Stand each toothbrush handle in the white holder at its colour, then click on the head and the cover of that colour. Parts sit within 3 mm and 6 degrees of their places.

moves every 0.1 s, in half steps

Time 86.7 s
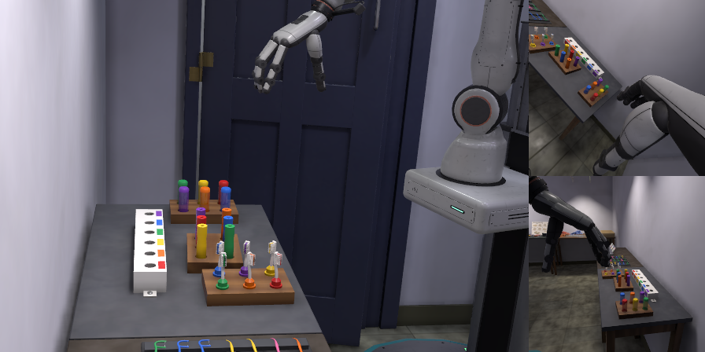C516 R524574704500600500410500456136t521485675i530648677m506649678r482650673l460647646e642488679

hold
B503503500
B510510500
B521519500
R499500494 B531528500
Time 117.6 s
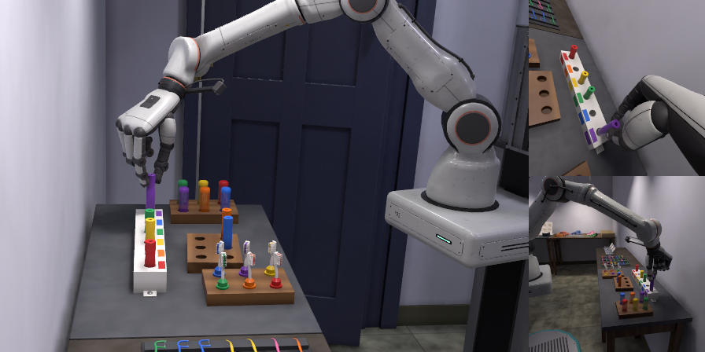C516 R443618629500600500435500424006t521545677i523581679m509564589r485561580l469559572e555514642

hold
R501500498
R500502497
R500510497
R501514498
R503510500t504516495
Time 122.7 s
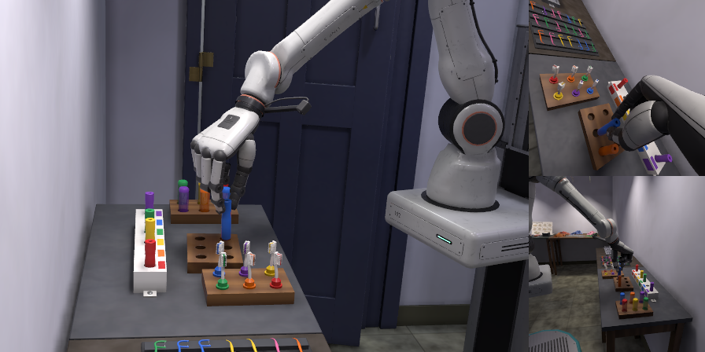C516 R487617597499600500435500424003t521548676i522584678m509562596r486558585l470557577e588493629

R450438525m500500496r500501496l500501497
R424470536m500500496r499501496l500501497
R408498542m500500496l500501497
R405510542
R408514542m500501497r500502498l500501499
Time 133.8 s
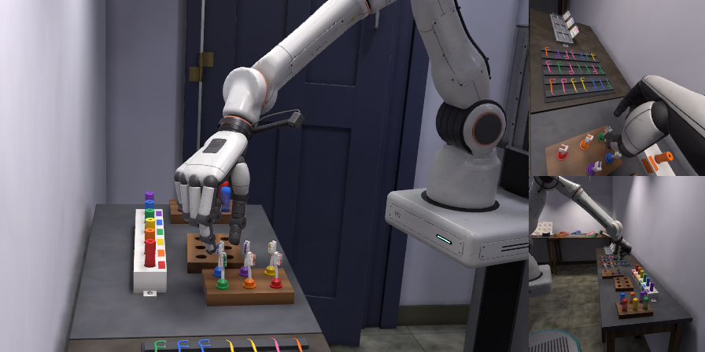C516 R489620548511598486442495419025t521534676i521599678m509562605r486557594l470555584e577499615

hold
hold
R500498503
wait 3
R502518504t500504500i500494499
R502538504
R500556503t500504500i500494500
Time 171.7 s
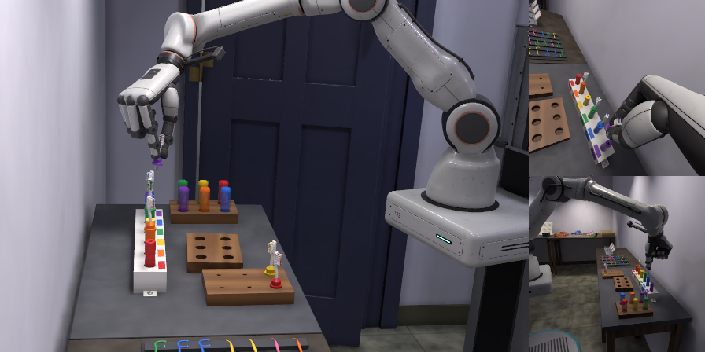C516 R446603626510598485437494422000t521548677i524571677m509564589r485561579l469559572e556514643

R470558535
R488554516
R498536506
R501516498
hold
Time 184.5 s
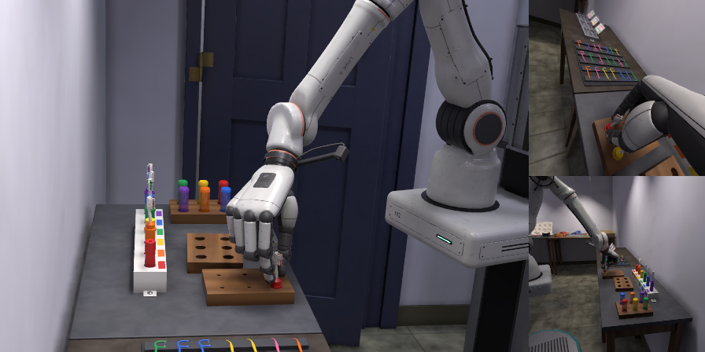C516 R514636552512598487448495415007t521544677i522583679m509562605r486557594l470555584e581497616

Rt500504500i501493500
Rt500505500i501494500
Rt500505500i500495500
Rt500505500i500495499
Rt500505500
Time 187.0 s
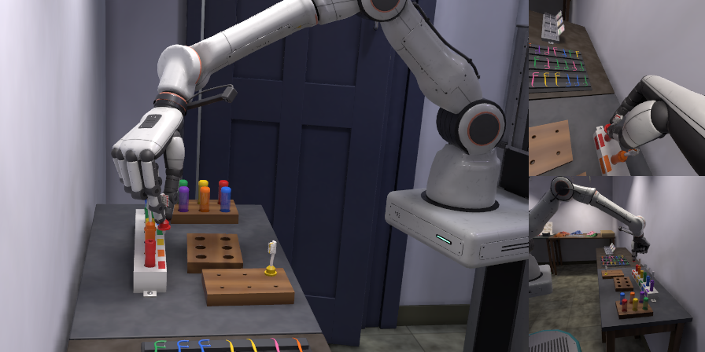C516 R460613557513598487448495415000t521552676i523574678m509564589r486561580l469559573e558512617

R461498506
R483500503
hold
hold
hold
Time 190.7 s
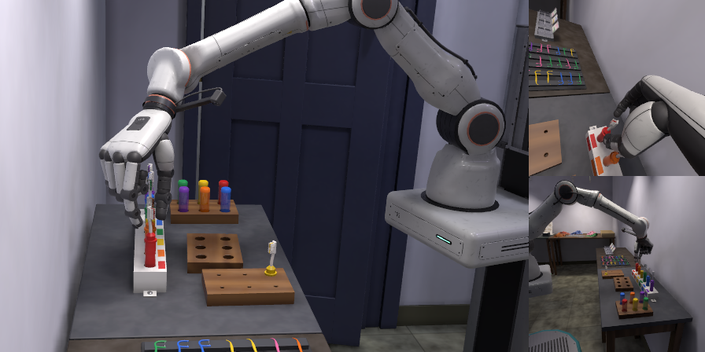C516 R454612558511598486447494415026t521532677i522598678m509561599r486558590l469556581e555515617

R551448508500504500500t500502500m500502505l501500503
R588492512m500500503
R607518513500504500500
R605526515m499500502
R605528515501502498500
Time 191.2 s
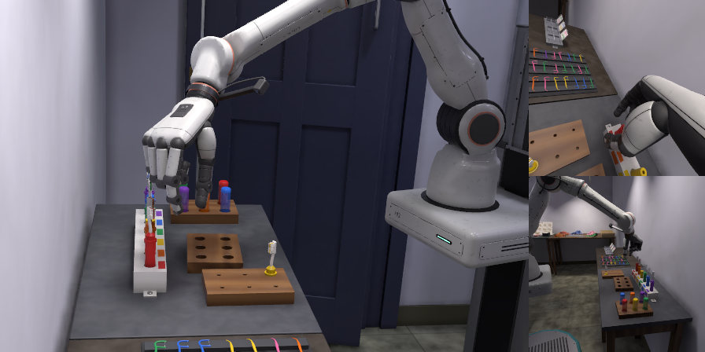C516 R475609561510598485444493417025t521534677i521599678m509562605r486557593l470555584e573500620

R604528514502502497500
R604528514500504497500
R601530514
R595530512501502498500
R583528511501502498500
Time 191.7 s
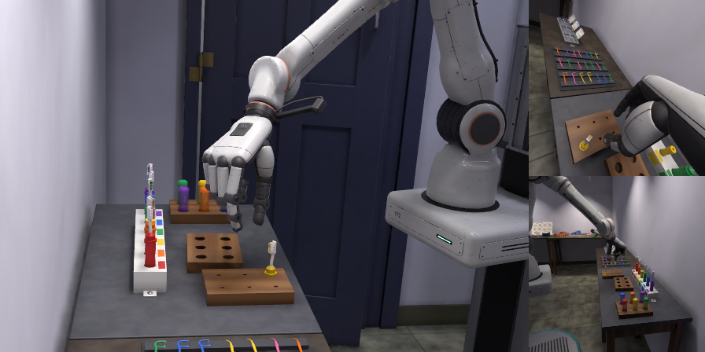C516 R502617564509598485441493419025t521534677i521599678m509562605r486557593l470555584e590492623

R561524508500502497500
R537518507500502497500
R516510505501502498500
hold
R500498500
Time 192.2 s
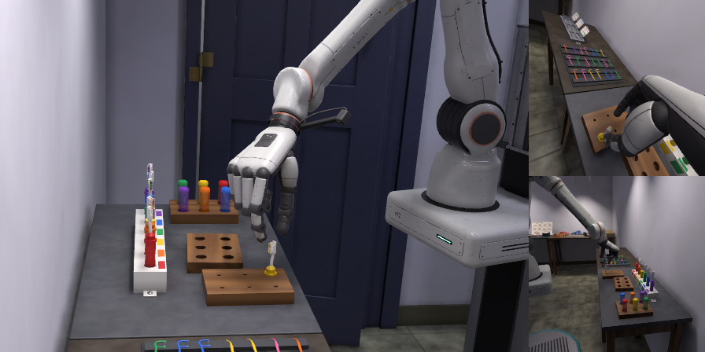C516 R512621566509598485439494421025t521534677i521599678m509562605r486557593l470555584e595491624

hold
R502502501t500503500i500497500
R502516501t500505500i500495500
R503534502t500505500i500495500
R502552501t500504500i500494500
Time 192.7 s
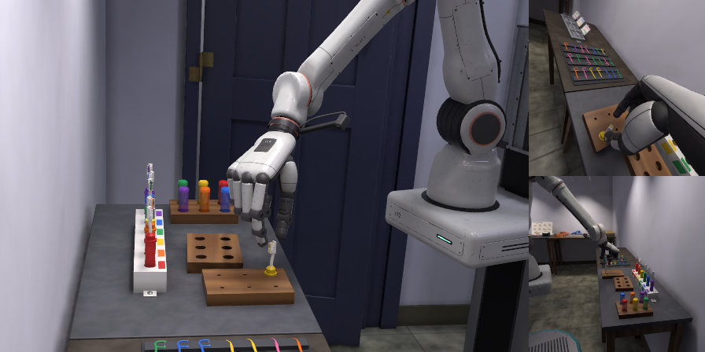C516 R512623566510598485440494421020t522537677i522596678m508562605r486557593l470555584e593491623

R502558501t500504500i500494500
R502550501t500504500i500494500
R502534501t500504500i500494500
R502516501t500504500i501494500
R502504501t500504500i501494500
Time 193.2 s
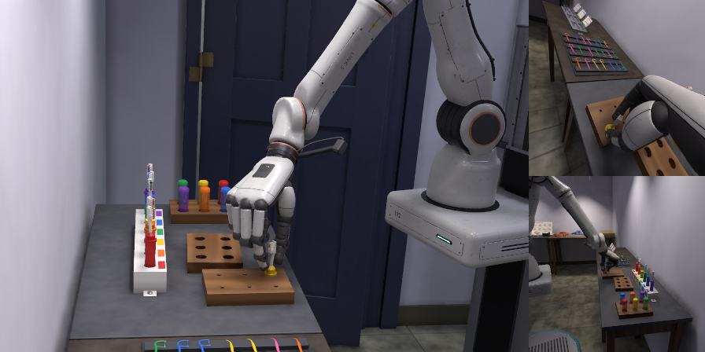C516 R512636566510598485440494421009t522544677i522586679m508562606r486557593l470555584e584495621

Rt500504500i501494500
Rt499504500i500494500
Rt499504500i500494500
Rt499505500i500494500
Rt500505500i500494500
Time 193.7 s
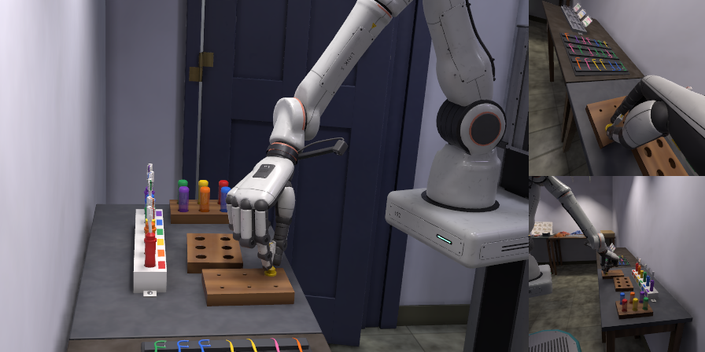C516 R512636566510598485439494421000t521550677i523578679m508562606r486557593l470555584e584495621

Rt500505500
Rt501503499i501495498m500500499
Rt501508497i501493497m501500496r500500497l500500498
Rt502514495i502492496m501499495r500500496l501500496
Ri501496498m500500495r500500496l501501496
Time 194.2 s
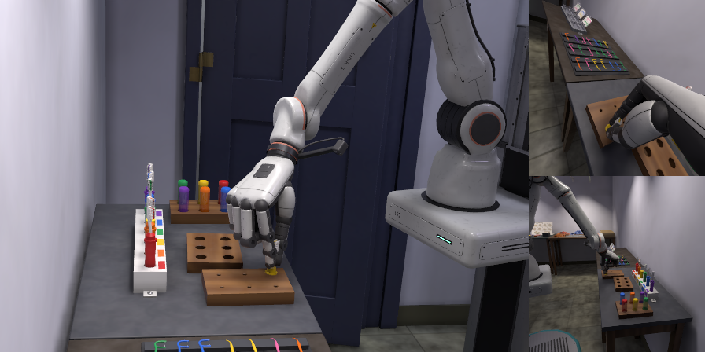C516 R512636566510598486439494421000t521548677i524570677m509562602r486557591l470555582e584495621

Rt502514496m500500495r500500496l501501496
Rm500500496r500500496l501501496
R500494500m500500496r500501496
R499474502i500498499m500500496r500501496l500501497
R495450504t502513497m500500496r499501496l500501497
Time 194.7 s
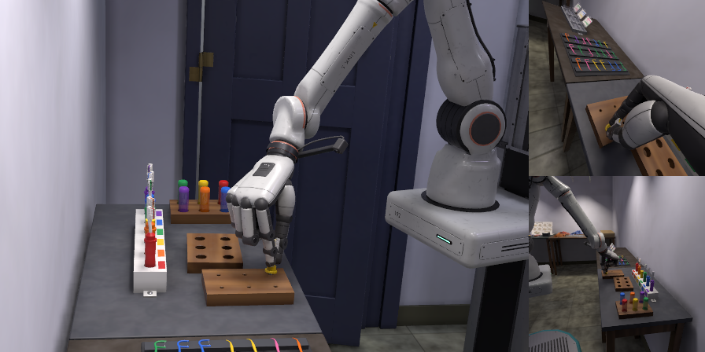C516 R512634566510598486439494421000t521548677i524570677m509562595r487558585l470557576e586494622

R473430510t502512497i500499499m500500496r499501496l500501497
R449424519m500501496r499501497l500501497
R424432529r500502498
R411448534i500499499m500502498r500502498l500501499
R404464534
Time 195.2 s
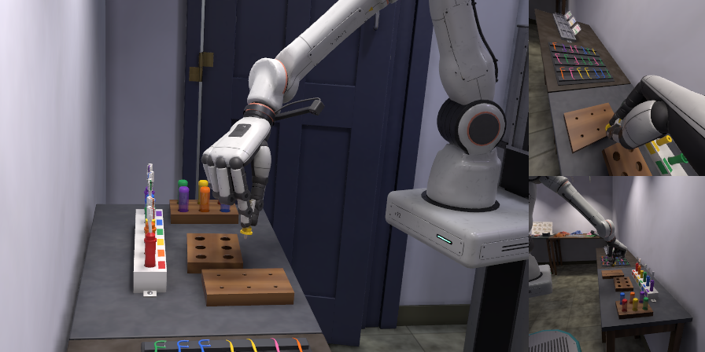C516 R496617571510598485440494421000t521548677i524570677m509563590r486560580l469559573e587493625

R401472534
R400478536500500500500
R400480536
R400482536
R401482534
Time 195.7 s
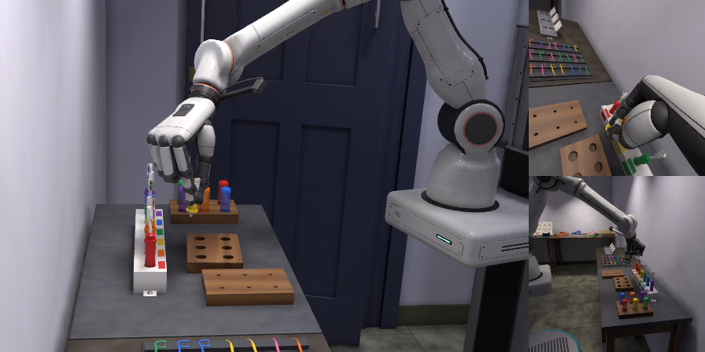C516 R469611580511598485440495420000t521548677i524570677m509564589r486560580l469559572e569502626

R408492532
R420502528
R447514518
R473520510
R492514504
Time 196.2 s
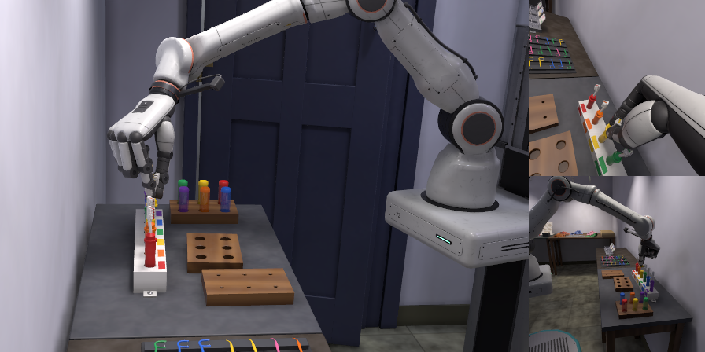C516 R450613586511598485440495420000t521548677i524570677m509564589r486560580l469559572e555513629

hold
Rt503510498i500501500m500499501
Rt502508498i500502500m500499503r500500502l501499502
Rm500499504r500499504l501499503
Rm500499505l501498504
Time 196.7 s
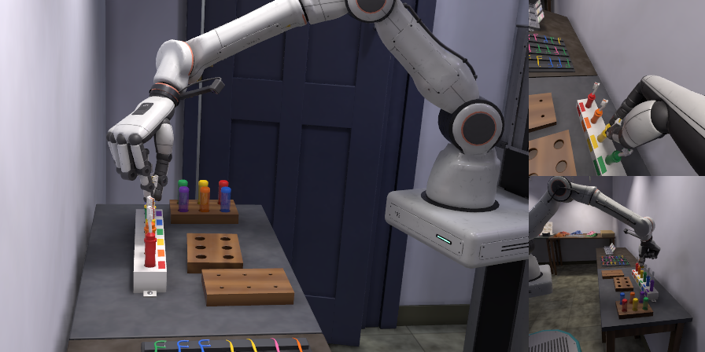C516 R450613586510598485440494420000t521548678i524571678m509563592r486560582l469558574e555513629

R504498498r500499503
hold
hold
hold
R500506497509500494500
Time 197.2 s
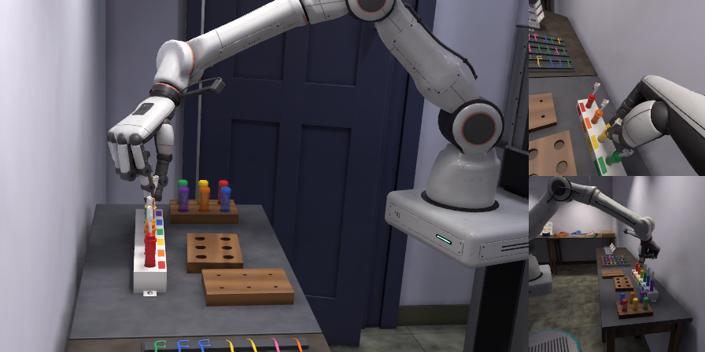C516 R450614586511598486440495421000t521548677i524571678m509562595r486558585l470557577e555513628

R498516496517500487500
R498516496513500489500
R500510500
R502506501
R502508501
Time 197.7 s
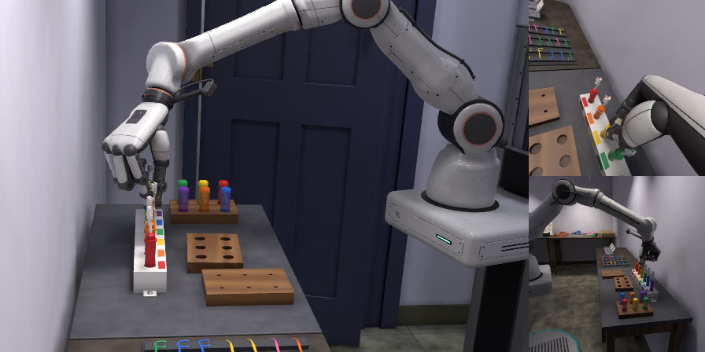C516 R450617586516598493440504420000t521548677i524571678m509562595r486558585l470557577e552517626

R501512498
R501516498
R501514498
Rt502510497i500502500
Rt502511497i500501500m500500499r499501499l500501499
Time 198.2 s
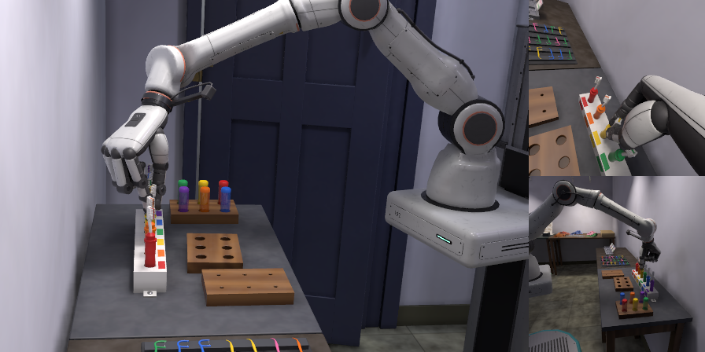C516 R450619586516598493439504420000t521547677i524570677m509562595r486559585l470557577e552517626

Rt502512497m500501497r499501497l500501498
R504508501t502516495i500499499
R504516501t503522493i501496498m500501497r500501497l501501498
R504526501t503523493i501495497m500500497l500501498
R506534502t503520494r500502498
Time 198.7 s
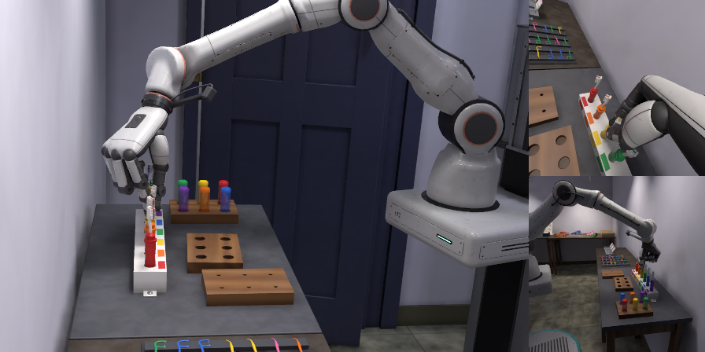C516 R450620586516598493439504421000t522547677i525568677m509563591r486560581l469559573e551518626

R508540503t501519495i501491496m500500498r500501498
R508538503
R508532503
hold
hold
R504516501t501511498i501496499
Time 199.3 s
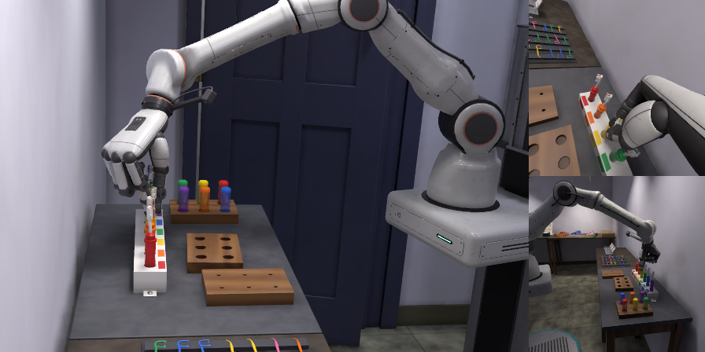C516 R450621585516598493439504421000t521546678i525567676m509564589r486561580l469559573e551518626

R503502500t500501500i500501500
R502500501t500499500
R502500501t500498500i499502501
Rt500499499
R503498500t501499499i499505502
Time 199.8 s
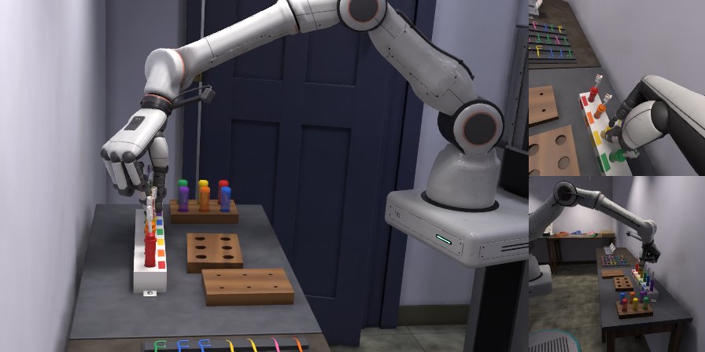C516 R449620585516598493440504420002t521542678i525567676m509564589r486561580l469559573e551518626

R502496501t501496499i498517502m500499506r500499502l500499502
R502492501t501491499i497529500m500498510r500497509l502496505
R502476501t500488499i497531500m500498510r500499507l501497507
R503456502t500489500i498520500m500501506r500499504l501499504
R504428505500500503500t500494500i500507501m500500503r500500503l500500502
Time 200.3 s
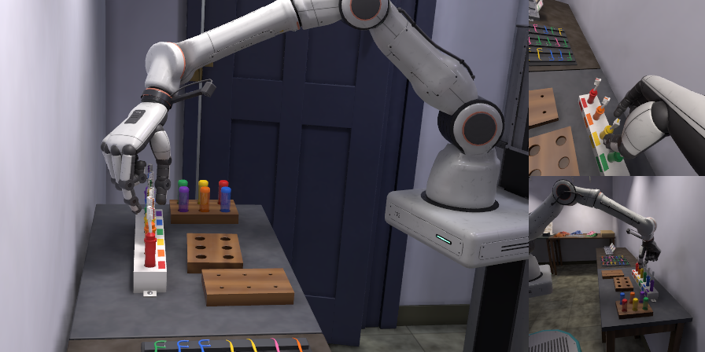C516 R450616586516598493440504420029t521530677i521600678m509562600r486559587l469556579e553516626

R507412515502502504500t500499500m500500503l501500502
R514432552504502505500t500503500i500499500m500500503r500500503
R520464589504502505500t500505500m500500503r500500503l501500502
R523490608502502504500m500500503r500500503l500500503
R522500613502502504500t500502500
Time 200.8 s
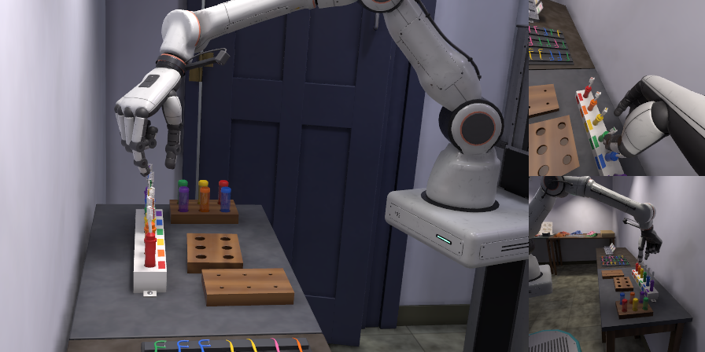C516 R452602602510599495438502422027t521532677i522601678m509561605r486558592l470555582e562508632

R523506611502502504500r500499502l500500502
R521508610503502502500
R523516611503500502500
R523522608504500505500
R522534605504502505500
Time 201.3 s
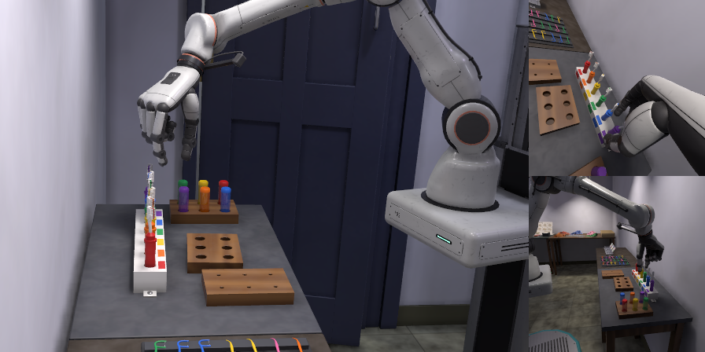C516 R458605632506600496437501423027t522533677i522601678m509561606r486557594l469555584e566505642

R521542597505502504500
R517560579505502504500
R512568558504502505500
R509560531504502505500
R506540512504502505500
